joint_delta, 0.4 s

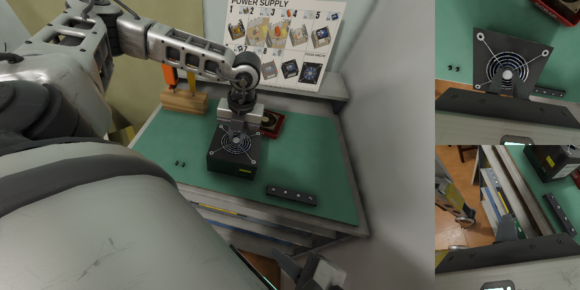R joints -28 9 -17 131 -136 74 -97, 231 -13 29, 17 76 -63, 86 20 47, 0. L joints 93 61 -106 118 -96 77 -93, 379 247 119, 0 0 -100, 49 -87 0, 21. Torso joints 479. Base. Head 44 51. Camera 95 53 506, 45 44 -78, 69 -72 0

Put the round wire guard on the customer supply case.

R500500500500500500500501 L499502499501498499500520 B500500500 E500500
